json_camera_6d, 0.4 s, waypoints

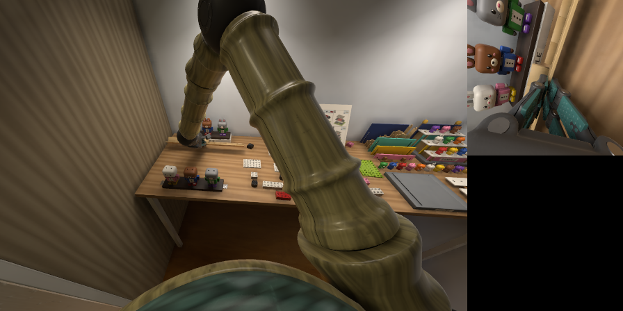R -189 -71 911, 6 6 100, -6 100 -6, 5. Base. Head -16 41. Camera 1376, 0 -75 -66
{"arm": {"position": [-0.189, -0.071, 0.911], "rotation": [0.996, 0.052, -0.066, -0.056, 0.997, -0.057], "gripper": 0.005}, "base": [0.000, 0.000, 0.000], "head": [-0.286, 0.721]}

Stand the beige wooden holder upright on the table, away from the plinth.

{"arm": {"position": [-0.189, -0.063, 0.917], "rotation": [0.996, 0.053, -0.066, -0.056, 0.997, -0.055], "gripper": 0.000}, "base": [0.000, 0.000, 0.000], "head": [-0.283, 0.721]}
